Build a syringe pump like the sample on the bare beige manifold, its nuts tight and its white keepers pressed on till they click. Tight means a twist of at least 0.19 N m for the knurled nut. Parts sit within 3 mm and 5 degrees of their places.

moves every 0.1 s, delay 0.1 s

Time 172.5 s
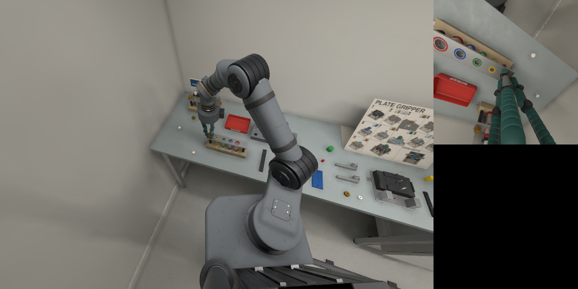C558 R493677380500600500430500428023e521566344

R500500500500513500500
hold
hold
hold
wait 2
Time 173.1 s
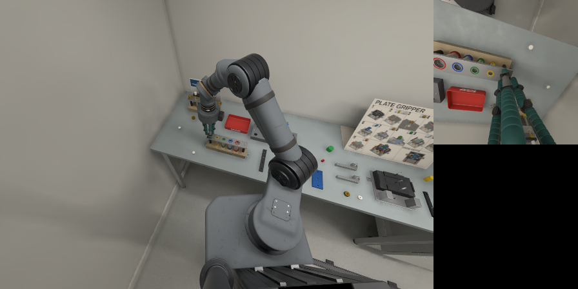C558 R493677380500600500423500436022e521566344

hold
R500501500
hold
hold
R500501500500502500500
R500501500500504500500
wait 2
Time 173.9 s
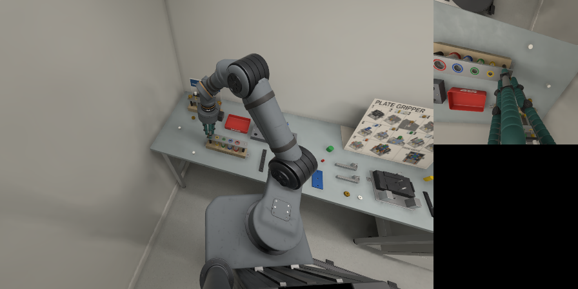C558 R493677380500600500421500438022e521566344

R500501500500503500500
R500501500500504500500
R500501500500504500500
hold
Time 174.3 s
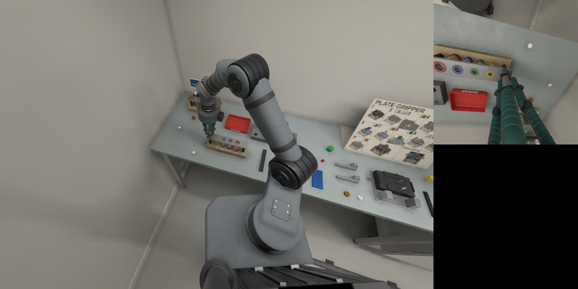C558 R493677380500600500420500441022e521566344

hold
R500501500499501500515
R500501500499500500509
R500500500500500500500
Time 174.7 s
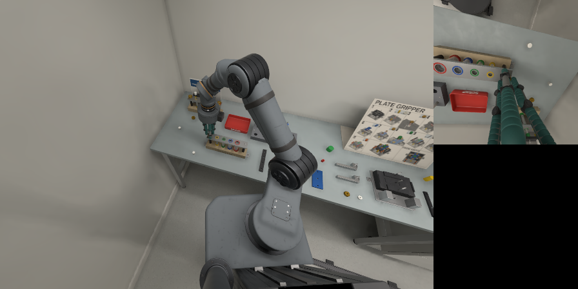C558 R493678380500600499419500441028e521566344

hold
hold
hold
hold
R500494500
